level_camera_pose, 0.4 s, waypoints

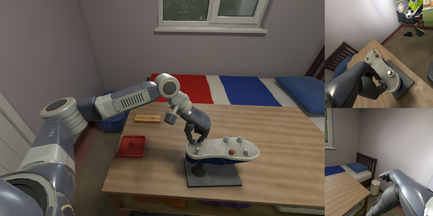R 565 263 -21, 15 79 60, 87 -39 30, 96, tips 15 -12 123, 21 106 124, 4 106 125, -13 107 122, -28 104 102. L 121 444 361, 0 100 0, -98 0 19, 3, tips 25 -34 124, 16 -58 126, 7 -45 63, -10 -43 56, -22 -42 51. Base. Head 22 39. Camera 636, 0 63 77, 100 0 0
R641566245515579560587461530096t500500500i500500500m500500500r500500500l500500500 L530611340500600500402500519003t500500500i500500500m500500500r500500500l500500500 B500500500 E500500

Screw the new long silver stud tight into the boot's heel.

R641566244515579560587461530096 L530611339500600500402500521000t497493498i501508497m500500501l500500501
